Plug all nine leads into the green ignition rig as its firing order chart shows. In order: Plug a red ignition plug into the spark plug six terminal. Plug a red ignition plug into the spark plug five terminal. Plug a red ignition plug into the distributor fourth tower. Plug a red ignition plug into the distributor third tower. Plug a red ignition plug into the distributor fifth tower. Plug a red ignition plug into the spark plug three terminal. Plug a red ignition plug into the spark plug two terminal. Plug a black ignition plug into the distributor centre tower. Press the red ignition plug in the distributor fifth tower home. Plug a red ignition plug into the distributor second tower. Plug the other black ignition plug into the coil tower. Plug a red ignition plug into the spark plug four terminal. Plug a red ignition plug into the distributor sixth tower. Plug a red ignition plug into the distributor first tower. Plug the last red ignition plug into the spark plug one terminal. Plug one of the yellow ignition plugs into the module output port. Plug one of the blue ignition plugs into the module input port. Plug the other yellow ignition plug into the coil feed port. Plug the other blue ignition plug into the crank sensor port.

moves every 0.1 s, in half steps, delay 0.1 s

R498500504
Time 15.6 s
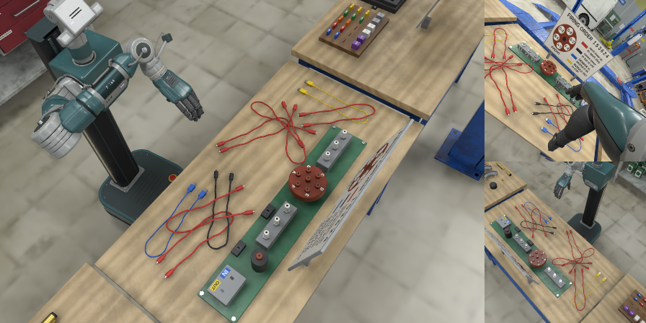C558 R442752462500600500586500449096t515488623i521606624m504606625r487607622l472604602e364719414

Rm500498500
Ri498500500m500481499r500489501l500498501
R500498502i496500500m500456485r500458494l502476507
Ri495500500m502445462r502437467l506446496
Rm502460457r503450448l507439468
Ri498500500m502483469l505462455
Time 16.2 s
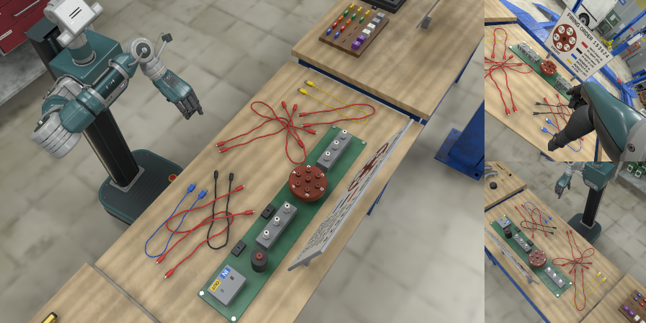C558 R442752462500600500586500449076t515488623i517605624m505552599r488550602l476562605e364719414

Rl501489465
Rm500499494l500500486
Ri500499500m500500496r500501495l500501494
R504528500t500506501i500494501
R512570495t500511501i500489501
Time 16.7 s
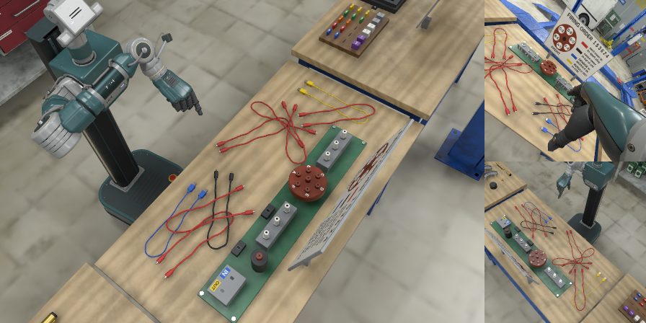C558 R442752462500600500586500449071t515488623i515604624m506544575r490540568l478538561e365720414

R514570495t500512501i500486498
R506534500t500511499i500486492
Rt500510493i500487484
Rt500512485i500489485
Rt501511484i501490491
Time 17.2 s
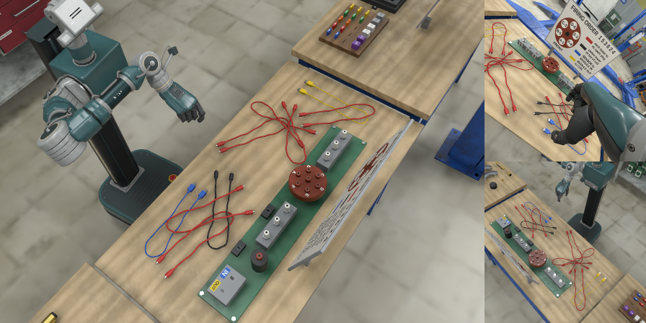C558 R444763461500600500586500449043t515505623i516583616m506544575r490540566l478539560e366725412

Rt501510489i502489498
Rt501512495i501490500
R500498504t501510498i501495500
Rt500503499
Rt500504498i501493497m500500498r500500498l501501498
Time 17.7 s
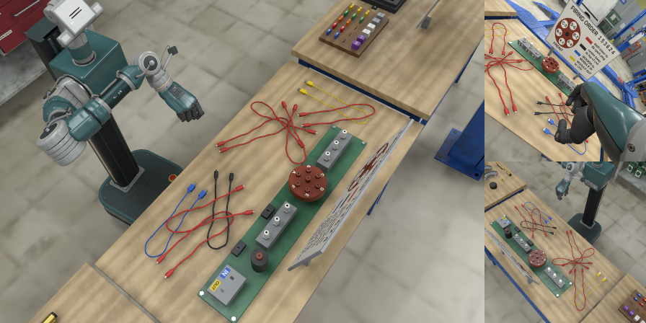C558 R444763461500600500586500449016t517524606i517568608m506544575r490540566l478539560e366724412

Rt500499500i500498500m500500499r500500499l500501500
Rt501503501m500500501
Rt500502500i500499500m500500501
R500494504t500501500i500501500r500500501
R500486504t500501500e498484500
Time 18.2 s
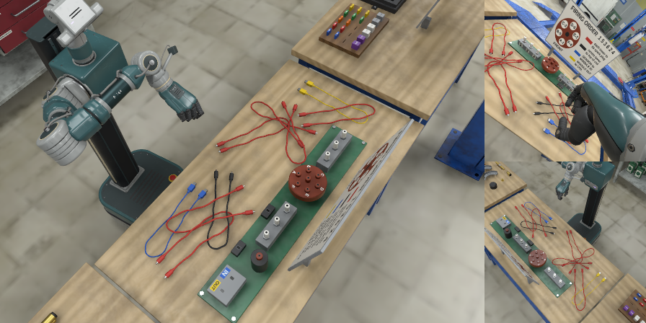C558 R444763461500600500586500449012t517527606i518564607m506543574r490540565l478540560e366724412

R498478504e498472500
R498470504e498468498
R500462502e500466498
R500454502e500460500
R498448502e498456500
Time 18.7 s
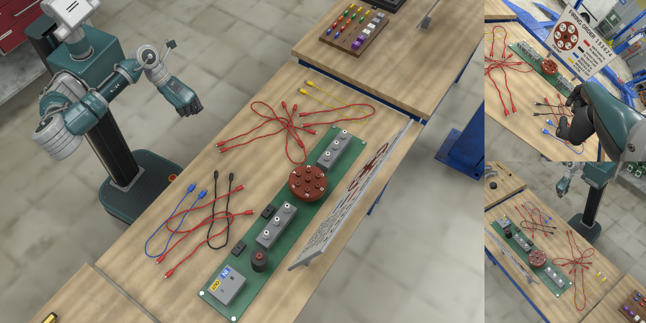C558 R444755461500600500586500449012t517528606i518566607m506543574r490540566l478540560e366715412

R498450504e498456500
R498456504e500460500
R500460504e500462498
R500458502e500462498
R500456502e500460498
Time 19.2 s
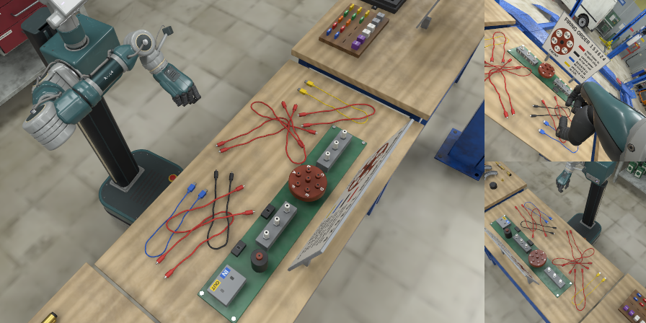C558 R444742461500600500586500449012t517528606i518566607m506543574r490540566l478540560e366703412

R498456504e500458498
R498456504e500458498
R498456504e500458500
R500458504e500460500
R500460504e500462500
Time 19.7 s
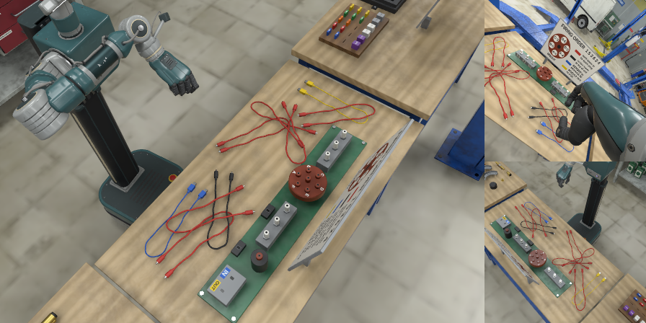C558 R444730461500600500586500449012t517528606i518566607m506543574r490540566l478540560e366691412

R498460504e500464498
R498462504e500462498
R498460502e500460498
R500456502e500458498
R500452504e500456500
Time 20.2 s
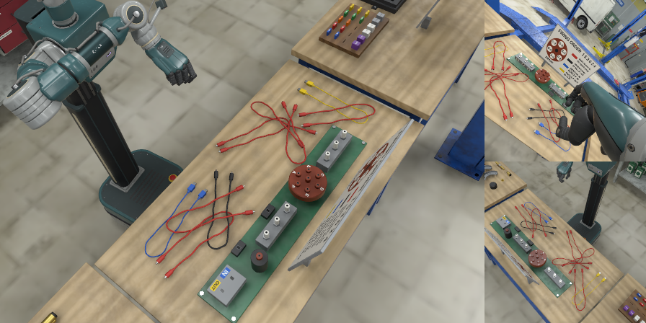C558 R444721461500600500586500449012t517528606i518566607m506543574r490540566l478540560e366683412

R500454504e500458500
R498456504e500460498
R498458504e500458498
R498454504e498456498
R498456504e500458498
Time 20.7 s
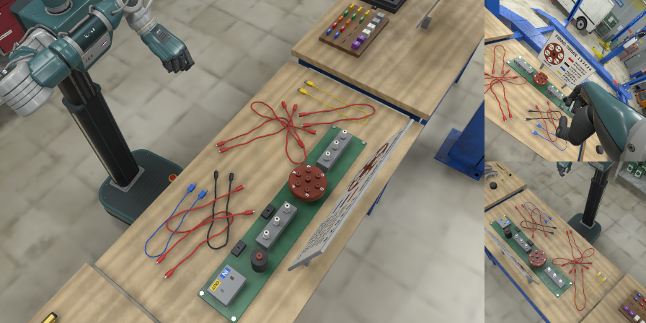C558 R444708461500600500586500449012t517528606i518566607m506543574r490540566l478540560e366671412

R498454504e500458498
R500456504e500458498
R500460504e500458498
R500468504e500462496
R498478504e500474498
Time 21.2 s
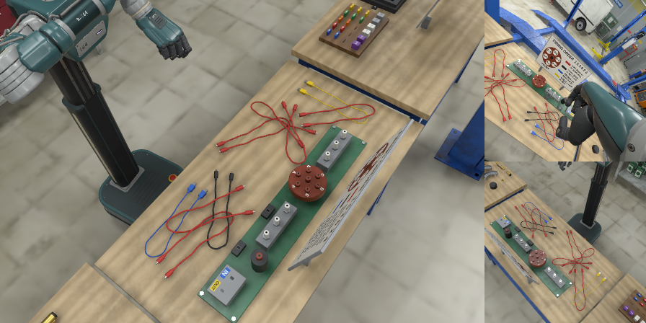C558 R444697461500600500586500449012t517528606i518566607m506543574r490540566l478540560e366658412

R498488502e498488498
R498494502
hold
hold
hold
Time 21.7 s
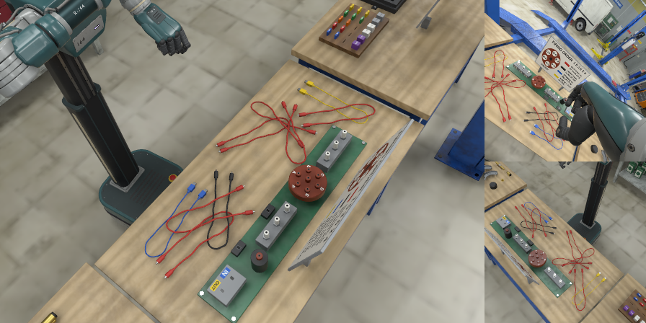C558 R444694461500600500586500449012t517528606i518566607m506543574r490540566l478540560e366655412

B503501500
B510505500
B520509501
B529514501
B537517502
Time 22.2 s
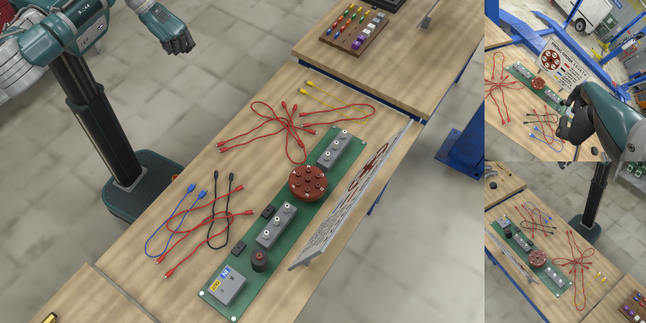C558 R451693461500600500586500450012t517528606i518566607m506543574r490540566l478540560e375655411

B542520501
B546521502
B547521501
B546521502
B543520501
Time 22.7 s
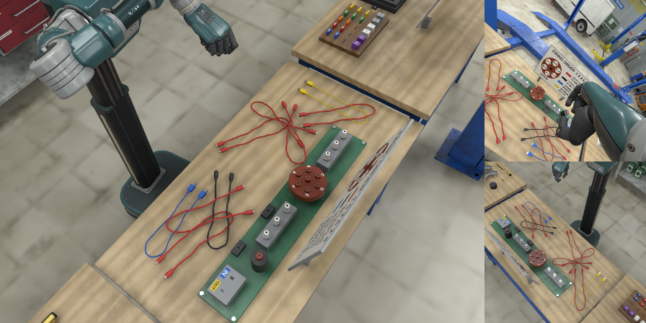C558 R477694458500600500587500450012t517528606i518566607m506543574r490540566l478540560e396655409

B539518501
B533515501
B525512501
B516507501
B506503500
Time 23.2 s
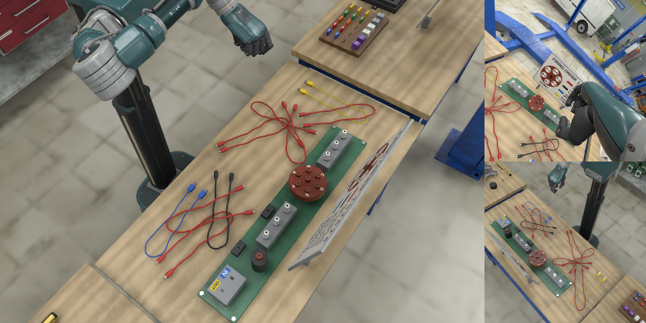C558 R497694457500600500587501450012t517528606i518566607m506543574r490540566l478540560e418654407

hold
hold
hold
hold
hold
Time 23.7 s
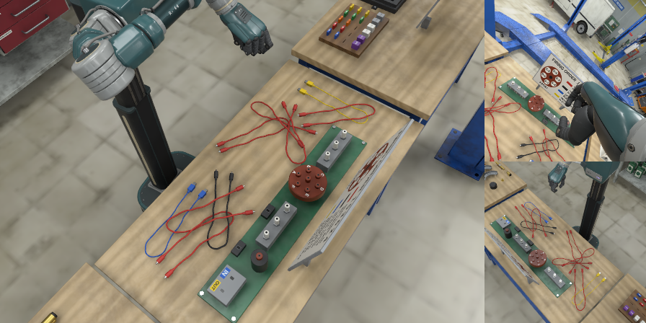C558 R497693457500600500587500450012t517528606i518566607m506543574r490540566l478540560e420655407

hold
hold
hold
R493500486504504498500
R490500464510508496500
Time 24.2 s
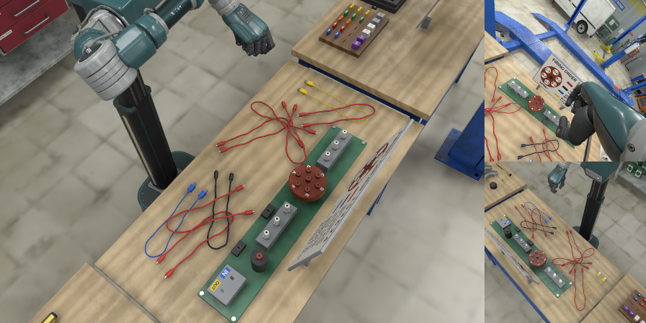C558 R497694456500600501586500449012t517528606i518566607m506543574r490540566l478540560e419655406

R483500441516516493500
R478500425518524491500
R474500423518528489500
R475500427516530489500e437530471
R477500433514530491500e441522479
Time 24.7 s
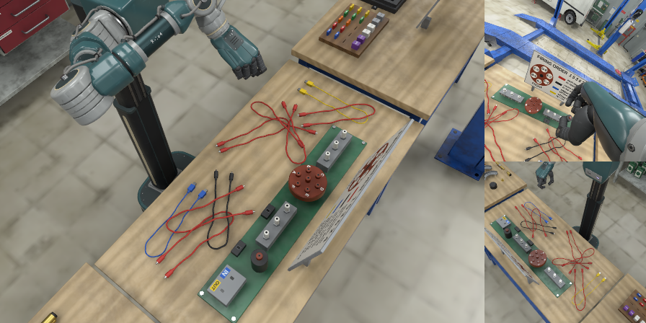C558 R492694437511598516573503432012t517528606i518566607m506543574r490540566l478540560e403664397

R477500437512532491500
R477500441510534492500
R475500443510534492500
R476502449508534492500
R478512457506534492500
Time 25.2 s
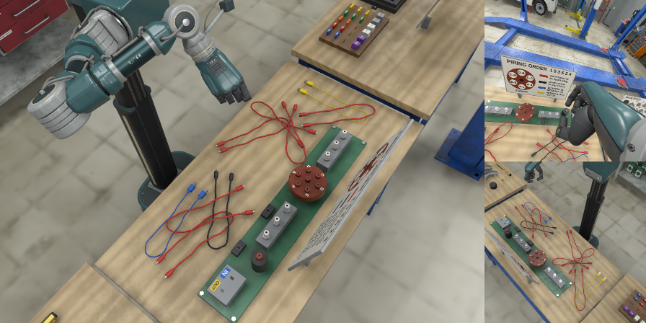C558 R487694421523595520552505415012t517528606i518566607m506543574r490540566l478540560e393668394

R482544467504530494500
R485576477504526496500e476530491
R489598486502520498500
R492604494500514500500
R494606498500510500500
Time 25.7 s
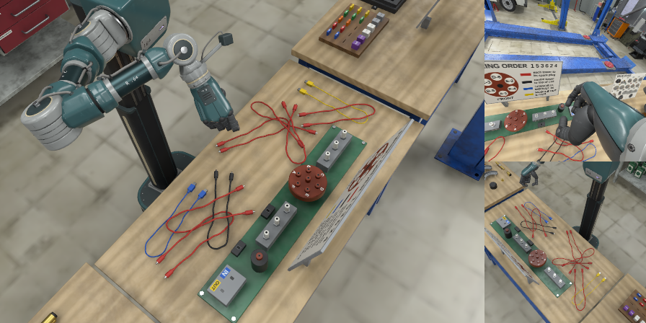C558 R483714413532593517530507405012t517528606i518566607m506543574r490540566l478540560e387678391

R496604500500510500500
R496604500500508500500e500534494
R496604502500506500500e504532496
R494604502500506500500e506536496
R496604502500506500500e510536496
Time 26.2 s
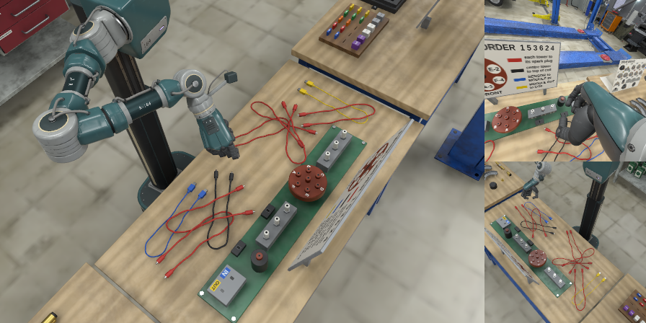C558 R483743412533593515523507403012t517528606i518566607m506543574r490540566l478540560e388687389

R496604502498506500500e520536499
R498604504
R498604504500504500500
R496604504500504500500
R496604504498504502500e530544505
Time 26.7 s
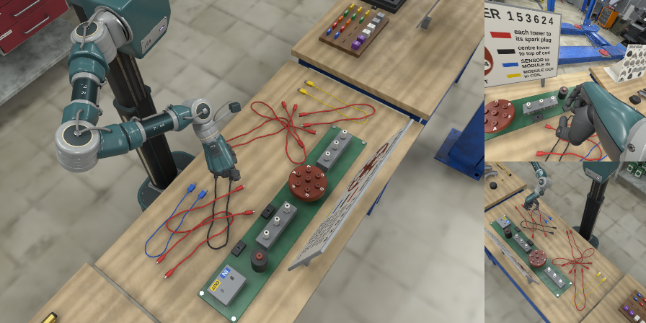C558 R482772412534593513519507402012t517528606i518566607m506543574r490540566l478540560e394699389

R498604504e532542506
R500602506500504500500e532544508
R498604506e529550511
R496604506498502500500e529552513
R496604504498502502500
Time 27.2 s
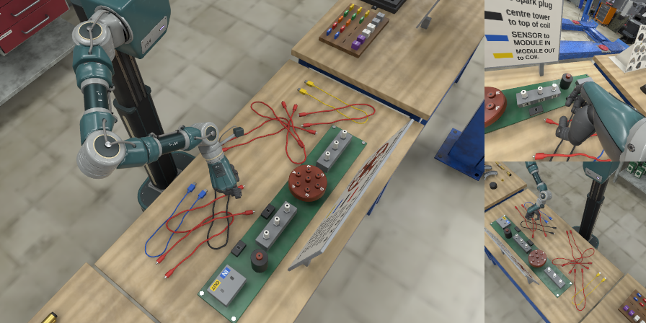C558 R482801413533594512516507402012t517528606i518566607m506543574r490540566l478540560e404712392

R498602504e517570521
R500600506
R498590506
R498574504
R498556504e499546520
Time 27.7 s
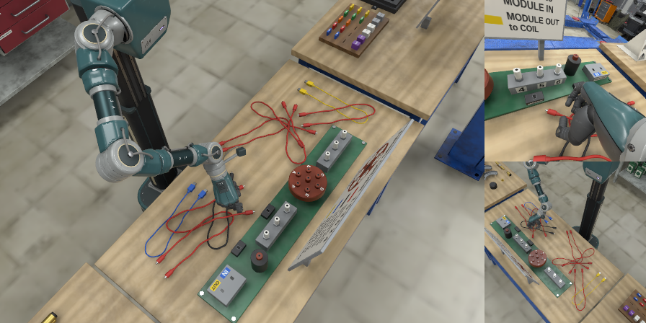C558 R482827414532594512515507401012t517528606i518566607m506543574r490540566l478540560e408728398

R500540502e497538516
R498524502
R500512502
R498506502
R500502502
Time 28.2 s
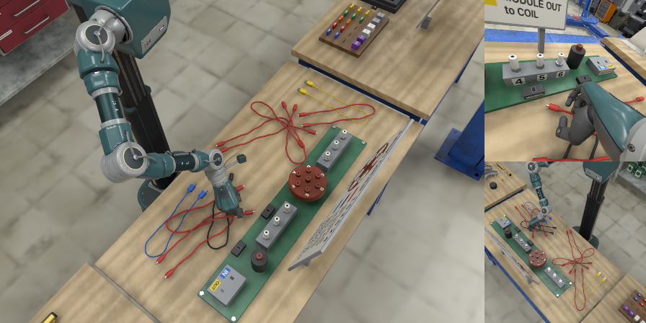C558 R482833414532594512515507401012t517528606i518566607m506543574r490540566l478540560e408733400

hold
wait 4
R498498504
hold
hold
hold
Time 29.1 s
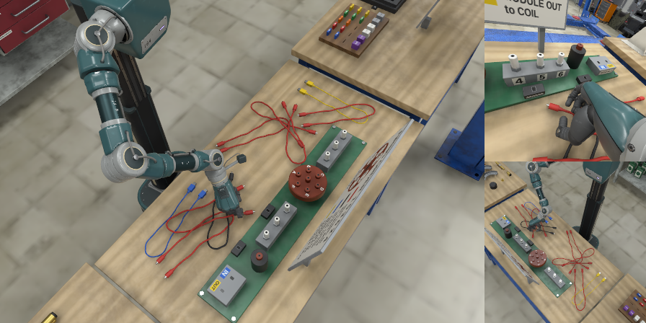C558 R482833414532594512515507401012t517528606i518566607m506543574r490540566l478540560e408734400

R505518488498504510500
R511536475497506518500
R511540483497504514500
R504534496
R498524500
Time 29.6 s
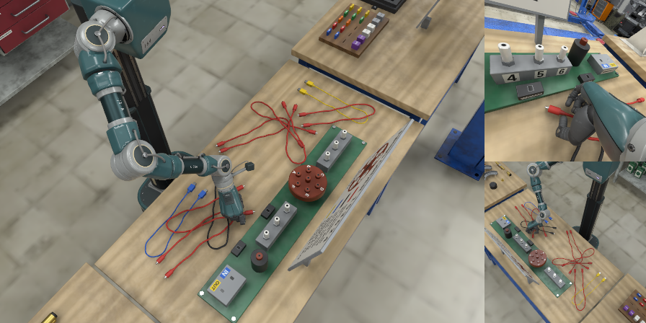C558 R484842410524597509512507401012t517528606i518566607m506543574r490540566l478540560e413738404

R496516502
R498510502
Re508500502
hold
R500500504
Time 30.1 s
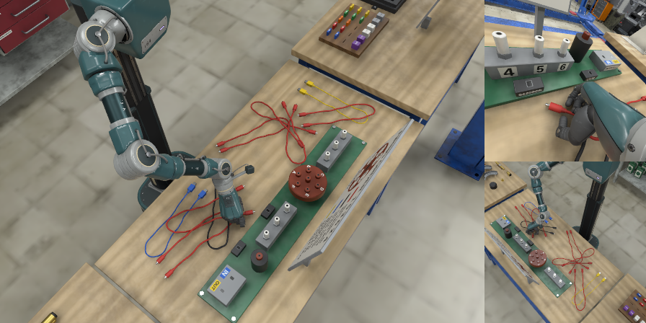C558 R483844410524597509512507401012t517528606i518566607m506544574r490540566l478540560e414739405

hold
hold
hold
R502498502t500503500i500498500
R502500502t500505500i500496500
Ri500496500
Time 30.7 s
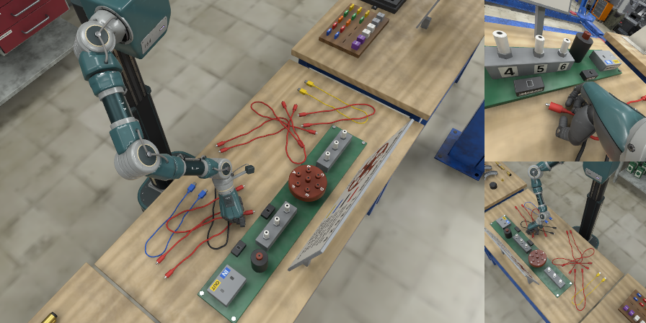C558 R484844410524597509512507401010t517529606i518565607m506543574r490540566l478540560e415739406

Rt500503500i500495500
Ri500495500
Rt500501500i500495500
Rt500502500i500495500
Rt500503500i500495500
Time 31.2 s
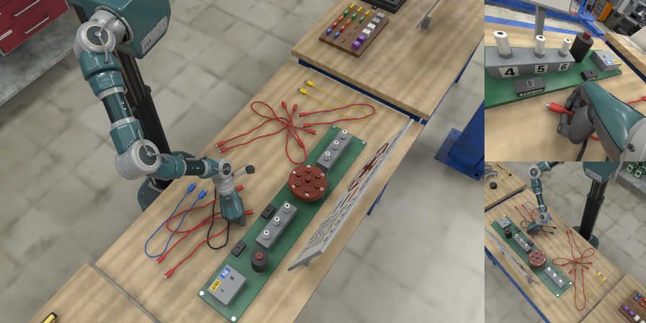C558 R484845410524597509512507401003t517533606i518559608m506543574r490540566l478540560e415739406

Rt500503500i500495500
Rt500498500i501495500
Rt501503498i501496498r500500499l501500499
Rt501511494i502490493m500500497r500500497l501500498
Rt502519490i503485489l501500497
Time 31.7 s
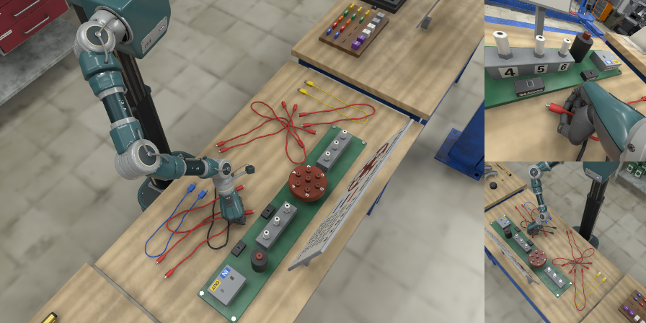C558 R484845410524597509512507401000t518534606i519553608m506543574r490540566l479540559e415739406

Rm500500497r500500497
Rt501512494i500489493m500500497r500500497l501500497
R500496502t501508496i501493496m500500497r500500497
R500486502m500500497r500500497l500500498
R496474502t501508496i500492496m500500497r500500497l500500498
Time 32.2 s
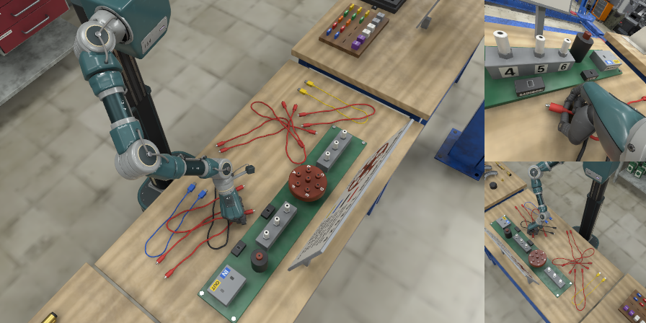C558 R484845410524597509512507401000t518536606i520553607m506544569r490540561l479540555e415739406

R484462501m500500497l500500498
R468450498498498498500m500500497r500501497l500501498
R446438493494496498500t501509496i502491495m500500497l500501498e448456462
R427430487492492496500m500501498e432446459
R417432486490488496500t501511494i502489494r499501499l500501499
